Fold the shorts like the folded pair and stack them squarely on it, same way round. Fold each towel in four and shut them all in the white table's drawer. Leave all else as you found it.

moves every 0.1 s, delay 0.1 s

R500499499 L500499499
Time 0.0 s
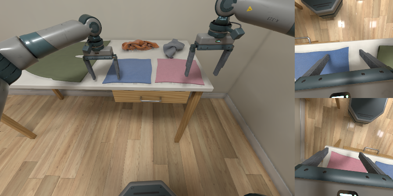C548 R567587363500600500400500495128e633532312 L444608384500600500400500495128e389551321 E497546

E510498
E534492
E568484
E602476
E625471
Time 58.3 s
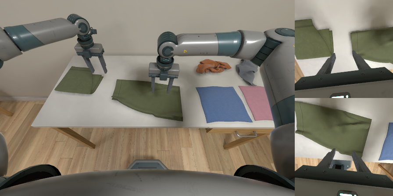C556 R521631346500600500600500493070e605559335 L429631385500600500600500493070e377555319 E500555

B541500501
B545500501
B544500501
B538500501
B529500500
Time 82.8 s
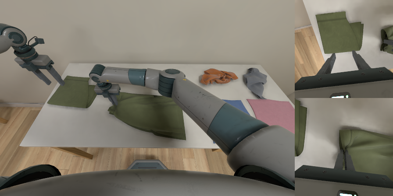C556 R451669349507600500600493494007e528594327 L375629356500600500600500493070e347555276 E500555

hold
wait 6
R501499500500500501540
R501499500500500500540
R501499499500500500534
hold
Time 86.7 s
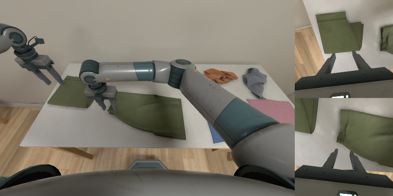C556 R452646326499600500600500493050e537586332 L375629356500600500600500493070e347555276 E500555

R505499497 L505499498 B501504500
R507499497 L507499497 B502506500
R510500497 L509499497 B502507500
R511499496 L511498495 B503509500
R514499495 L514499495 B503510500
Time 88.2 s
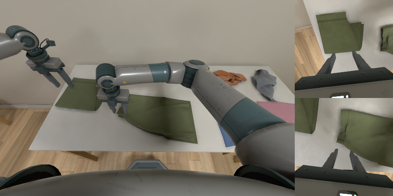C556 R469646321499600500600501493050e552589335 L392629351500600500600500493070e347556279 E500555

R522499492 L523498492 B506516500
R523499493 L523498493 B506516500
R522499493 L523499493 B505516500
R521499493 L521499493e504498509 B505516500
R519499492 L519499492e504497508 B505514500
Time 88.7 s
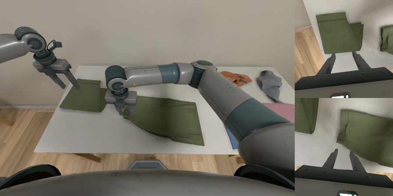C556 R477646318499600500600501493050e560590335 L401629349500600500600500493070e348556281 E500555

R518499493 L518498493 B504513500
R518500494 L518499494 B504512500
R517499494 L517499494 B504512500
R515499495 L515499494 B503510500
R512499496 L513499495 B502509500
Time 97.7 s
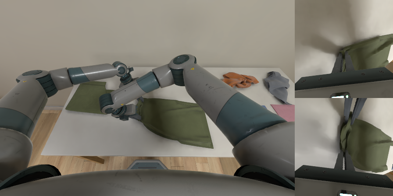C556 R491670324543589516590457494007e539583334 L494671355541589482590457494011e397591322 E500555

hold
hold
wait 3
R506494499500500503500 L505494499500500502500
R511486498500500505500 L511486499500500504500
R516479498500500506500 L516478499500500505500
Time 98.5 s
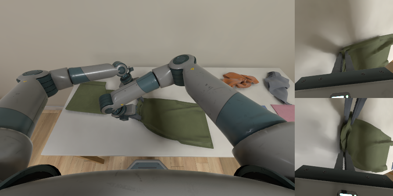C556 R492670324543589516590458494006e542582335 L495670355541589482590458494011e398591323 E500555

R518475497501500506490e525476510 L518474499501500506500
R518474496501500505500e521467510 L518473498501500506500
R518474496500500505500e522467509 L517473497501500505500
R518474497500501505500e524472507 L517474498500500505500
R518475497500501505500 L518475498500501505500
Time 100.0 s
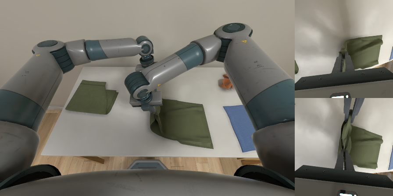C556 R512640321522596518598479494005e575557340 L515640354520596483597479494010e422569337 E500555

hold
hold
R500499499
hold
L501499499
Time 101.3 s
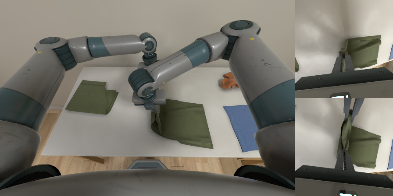C556 R513639321521596517598480494005e576556340 L516639354519597483598479494010e423568337 E500555

B499481500
B498468500
B497456500
B496446499
B495438499
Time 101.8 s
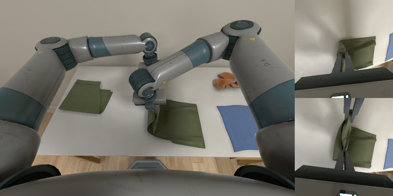C556 R514639321521596517598480493005e577556339 L517639354519597483598479494010e425568337 E500555

B495434500
B495432500
B496433500
B496437499
B496443499
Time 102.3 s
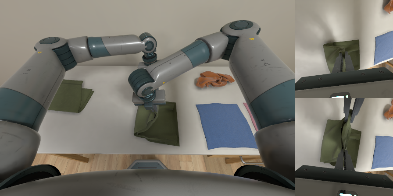C556 R513639321521596518598480494005e575556340 L516639354519597483598480494010e423568337 E500555

B496451499
B498461500
B499474500
B499487500
hold
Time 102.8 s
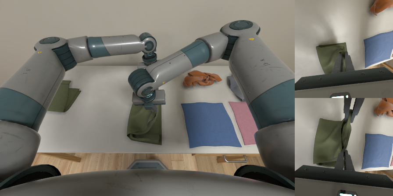C556 R512639321520596518598480494005e574556340 L515639354519597483598480494010e421568337 E500555

hold
hold
hold
hold
hold
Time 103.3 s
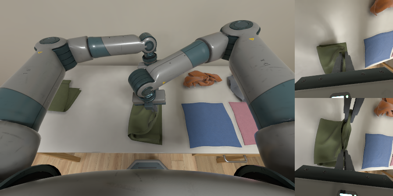C556 R513639321521596518598480494005e576556340 L516639354519597483598479494010e423568337 E500555

hold
hold
R505505498500500503500 L505505499500500502500
R511511498500500505500 L510511499501500505500
R516516498501500508500 L516516498501500508500
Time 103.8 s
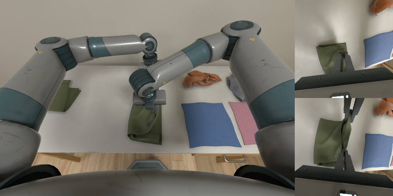C556 R515640321519597518598482494005e579558339 L517640354518597482598481494010e426569337 E500555

R518518498501500509500 L518518498501500509500
R518518498501500509500 L517518498501500509500
R516519497500500508500 L515518498501500508500
R515519498501500508500 L514518498502500508500
R514519497501500508500 L513519499502500508500
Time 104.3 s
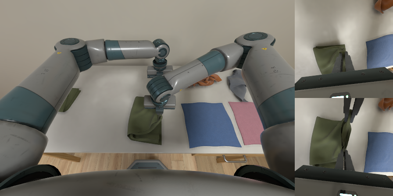C556 R521648320507598518600494494005e594565335 L523648354505598483600493494010e440570339 E500555

R514519498501500508500 L513519499502500508500
R514519497500500508500e538516483 L514519498501500508500
R514520498500500508500e538516481 L513519498501500508500
R514520498501500509500e538514479 L512519498501500508500
R513520497501500509500e538517477 L512520498501500508500
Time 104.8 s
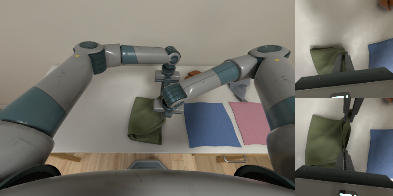C556 R527657320496598519600505493005e609572329 L529657354494599484600505494010e454573338 E500555

R512520497501500509500e538516476 L512520498501500508500
R512521497501500508500e535516476 L511520498501500508500
R512520498501500508500 L510519499502500507500
R508514498 L507514499502500505500
hold
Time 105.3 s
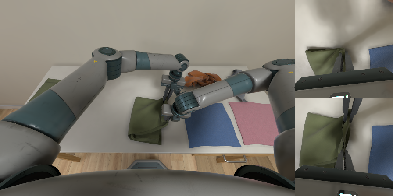C556 R532665320485597520598517493005e622579319 L533665353483597485598516494010e467577335 E500555

hold
hold
hold
hold
hold
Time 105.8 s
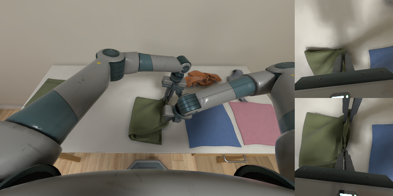C556 R533665320484597521598517493005e624579319 L534666354482597486598517494010e468578335 E500555

hold
hold
R499500499500500500540 L499499499499500500540
R499500499500500500540 L499499499499500500540
R499500499500500500540 L499499499500500500540
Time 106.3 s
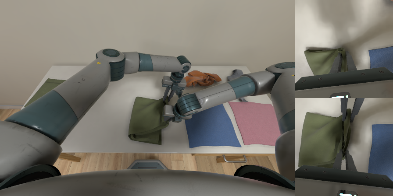C556 R533665320484597521598517493043e624579319 L534666354482597485598517494049e469578334 E500555

R499499499500500500517 L499499499500500500511
hold
hold
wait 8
R497499499 L498499499
hold
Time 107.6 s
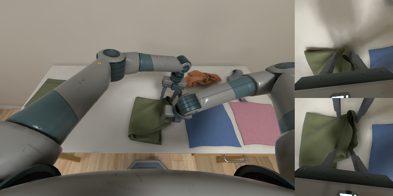C556 R532665320484597520598517493060e623579319 L534666354482597485598517494060e469578334 E500555

hold
hold
hold
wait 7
R505501499500500496500 L505500498500500496500
R510502498499500493500 L510502498500500493500
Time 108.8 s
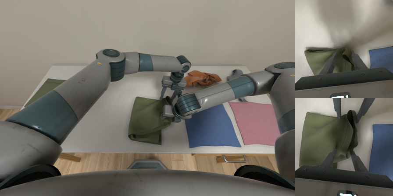C556 R532666320485597520598517493060e623579319 L534666354483597485598517494060e468578335 E500555

R515503498499499489500 L515503498500500490500
R517502498499499488500 L517502497499501488500e493504501
R518502498499500488500 L518502497499501488500e492506500
R518501498499500488500 L517501498499500488500
R517502497499500488500 L517501498500500488500
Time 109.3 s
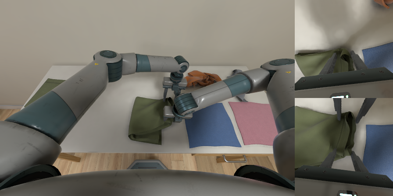C556 R539667319500598519600501494060e619578322 L541667353497599484600502493060e465580335 E500555

R517501498499500489500 L517501498500500488500
R518501498499500491500e495494504 L518501497500500491500
R518500498500500494500e504492500 L517501497500500494500
R518500498 L519500497
R518501497 L518500498
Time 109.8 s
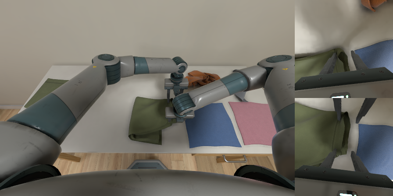C556 R547668319511598518599490494061e618575323 L549668353509598484599490493060e465583334 E500555

R518501497 L518500497
R517500497 L516500498
R512500498 L511499498
L506499499
L501499499
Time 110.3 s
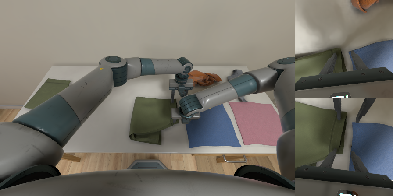C556 R553668318511598518599490494060e624575320 L554668352509598484599490493060e470584333 E500555

R499499499
hold
hold
R499483499499500500540 L499481499500500500540
R499467499499500501500e506476501 L498463499501500501500e498477506
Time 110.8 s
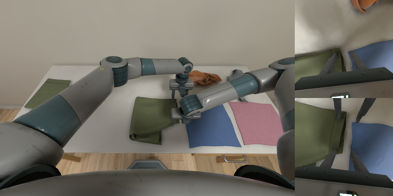C556 R553667318511598518599490494066e624574320 L555667352509598484599490493078e471583333 E500555

R495454499498500502500e505466502 L493448501e492467510
R491451497e503465504 L487445501502500502500
R483454496498500502500e492467509 L477449503
R476456495498500501500e483472514 L470453505501499502500
R469461495498500501500e476476518 L462458507501500502500
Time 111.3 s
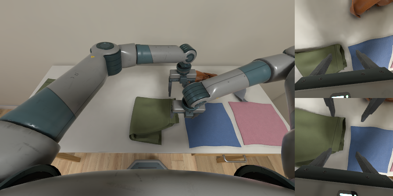C556 R549649318508598516600492494100e623561322 L549647354507599487599492493100e463570337 E500555

R464463494498501501500 L457462507
R461468494498500502500 L452469507501500502500
R458472493498500502500 L449475507501500502500
R455477493498500502500e458486520 L446481507501500502500
R452481493498500502500e453488520 L445484508501500502500e454489501
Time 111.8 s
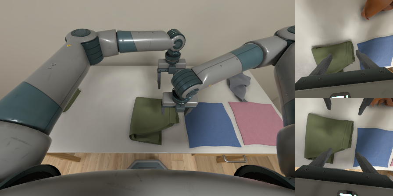C556 R534636315506599513600494494100e608554331 L530635357505599489600495493100e446562340 E500555

R451484493498501502500e452489519 L444487507501500502500e454489500
R450486492498500502500e454492517 L443487507501500502500
R450489492498500502500e454496515 L443490507502500502500
R450491492498500502500e452498512 L443492507
R450492492498500502500 L444494507502499502500
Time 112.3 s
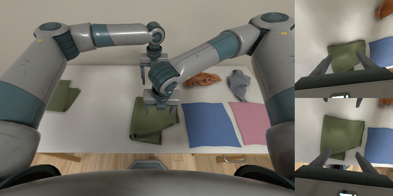C556 R514631313504599510600497494100e588550338 L508630360503600491600497493100e426557338 E500555

R450493492498500502500 L444495506
R450494492498500503500 L444495506501500502500e458495489
R452496493 L446496505501500502500
R466498494499500502500 L461498503
hold
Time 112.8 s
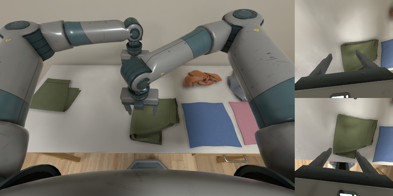C556 R494629310502600507600499494100e569550340 L486628363501600493600499494100e408555333 E500555

R495499498 L494500500500500501500
hold
hold
hold
hold
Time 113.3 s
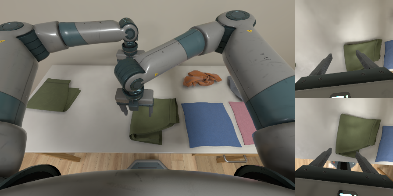C556 R493628310501600507600500494100e568550340 L484629363500600493600500494100e407555333 E500555

hold
R501499499 L501499499
L502499499
hold
hold
hold
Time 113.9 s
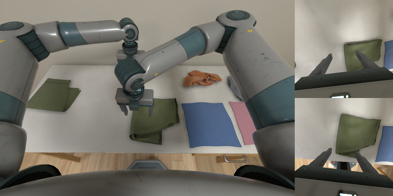C556 R493628310501600507600500494100e568550340 L484629363500600493600500494100e407555333 E500555

R501500499
R502500499 L502499499
R503500500 L503499499 B499502500
R505499500 L505499500 B499504500
R506499500 L506499500 B498506500
R507499501 L507499501 B498507500
R509499502 L510499502 B498508500
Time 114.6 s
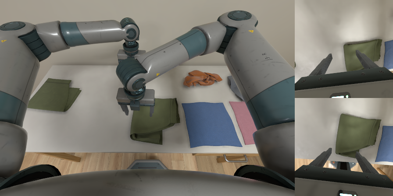C556 R494628310501600507600500494100e569550340 L486629363500600493600500494100e408555333 E500555

R512499502 L512498502 B498509500
R514499503 L514499503 B497511500
R515499503 L515499503 B496512499
R516499503 L516499503 B496513499
R517499504 L517499503 B496514500
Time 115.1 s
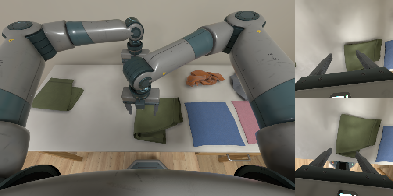C556 R499628311501600507600500494100e576550339 L491629365500600492600500494100e413556335 E500555

R519500505 L518499504 B496515500
R519500505 L519499505 B495515500
R520500505 L519499505 B495516500
R520499504e524496495 L521499505 B495517500
R521499505e526497494 L521498505 B496517500
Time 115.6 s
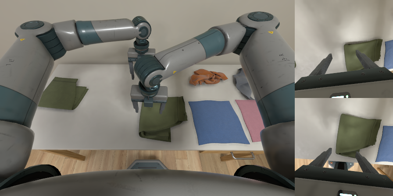C556 R507629314501600507600500494100e585550338 L498629367500600492600500494100e421556337 E500555

R520499505 L521499505 B495517500
R521500505 L521499506 B495517500
R521499505 L521499505 B495517499
R520499505 L520498505e523499503 B495516499
R520499505 L520499505e524497503 B495516500
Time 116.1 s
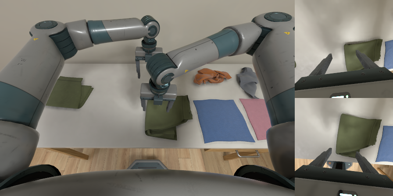C556 R516629316501600507600500494100e595550335 L507629370500600492600500494100e430556339 E500555

R519499505 L519499504e522498502 B496516500
R519499504 L519499504 B496515500
R517499505 L517500504 B496514500
R516499504 L516500504 B496513500
R515499503 L515499503 B497512500
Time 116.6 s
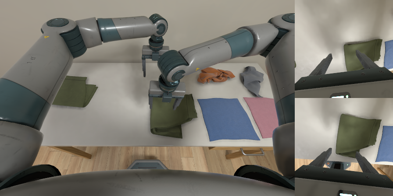C556 R523628319501600507600500494100e604550332 L514628372500600492600500494100e438555339 E500555

R514499503 L513499503 B497511500
R512500503 L512499503 B497509500
R510500502 L511499502 B497508499
R508499501 L509499501 B498507500
R507499500 L507499501 B499506500
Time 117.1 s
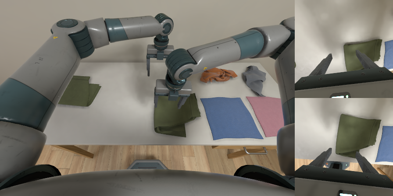C556 R529628321501600507600500494100e610550329 L520628374500600492600500494100e444556340 E500555

R505499501 L504499501 B499504500
hold
hold
hold
hold
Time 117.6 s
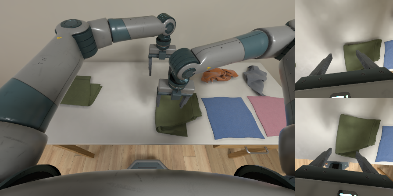C556 R530628321501600507600500494100e612550328 L521628374500600493600500494100e446556340 E500555

L499499499
hold
hold
R492512491500500497490 L504513489500500497490
R485526484500500495500 L508527480501500495500
R480540480499501492500 L511541473501501492500
